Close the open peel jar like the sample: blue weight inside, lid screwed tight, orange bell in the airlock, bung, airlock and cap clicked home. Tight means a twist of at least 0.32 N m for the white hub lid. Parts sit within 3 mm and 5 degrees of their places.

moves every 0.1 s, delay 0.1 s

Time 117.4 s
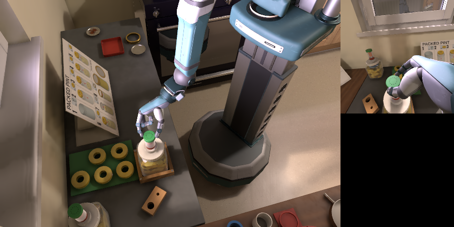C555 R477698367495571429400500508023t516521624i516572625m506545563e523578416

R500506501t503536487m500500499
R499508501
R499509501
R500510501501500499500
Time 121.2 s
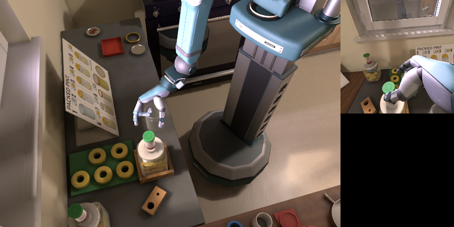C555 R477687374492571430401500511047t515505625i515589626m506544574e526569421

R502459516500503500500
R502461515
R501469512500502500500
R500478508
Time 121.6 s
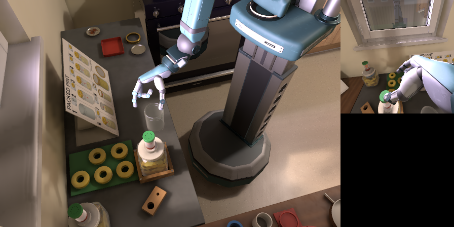C555 R477671380490571430401500515047t515504624i515589626m506544574e535554431

R500489504
R500496501
hold
hold
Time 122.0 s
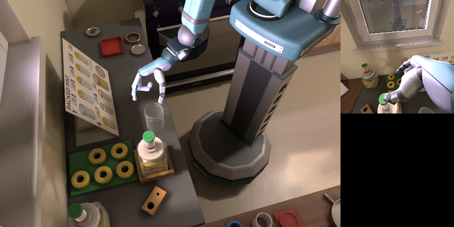C555 R477666382489571430401500516047t515504624i515589626m506544574e539549434

hold
hold
hold
hold
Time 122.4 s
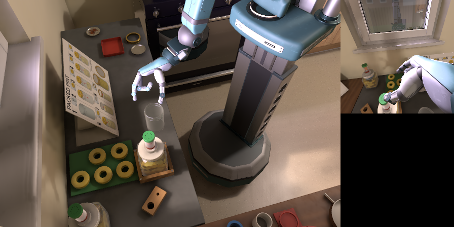C555 R477666382489571430401500516047t515504624i515589626m506544574e539549434

hold
hold
hold
hold
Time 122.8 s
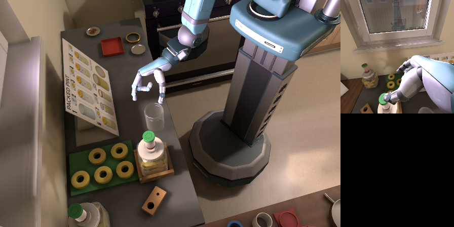C555 R477666382489571430401500516047t515504624i515589626m506544574e539549434

done
